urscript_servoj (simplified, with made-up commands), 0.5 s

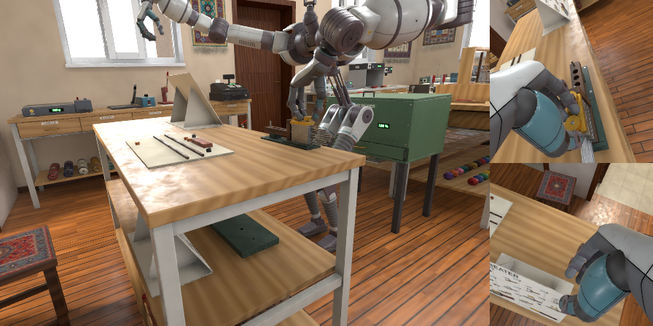R joints 131 35 -67 41 -94 111 -169, 853 -382 1299, -51 19 -84, 86 11 -50, 30, tips 21 33 153, 30 83 154, 6 83 154. L joints 117 87 -98 92 126 -71 -76, 574 574 926, -5 0 -100, -31 95 1, 26, tips 22 -35 153, 34 -83 155, 9 -81 154. Torso joints 428. Camera 1108 1272 1034, -39 -88 -29, -91 42 -4
right: servoj([2.2928, 0.6029, -1.1662, 0.7166, -1.6382, 1.9312, -2.9472])
right: rq_move(191)
right: set_thumb([0.021, 0.033, 0.153])
right: set_index([0.030, 0.083, 0.154])
right: set_middle([0.006, 0.083, 0.154])
left: servoj([2.0361, 1.5224, -1.7143, 1.5976, 2.2000, -1.2446, -1.3204])
left: rq_move(199)
left: set_thumb([0.022, -0.035, 0.153])
left: set_index([0.034, -0.083, 0.155])
left: set_middle([0.009, -0.081, 0.154])
set_torso([0.428])

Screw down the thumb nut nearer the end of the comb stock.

right: servoj([2.2891, 0.6026, -1.1625, 0.7174, -1.6421, 1.9310, -2.9476])
right: rq_move(192)
left: servoj([2.0942, 1.7057, -1.7725, 1.8793, 1.7692, -0.8081, -0.3615])
left: rq_move(195)
left: set_index([0.034, -0.082, 0.155])
left: set_middle([0.009, -0.082, 0.155])
set_torso([0.429])
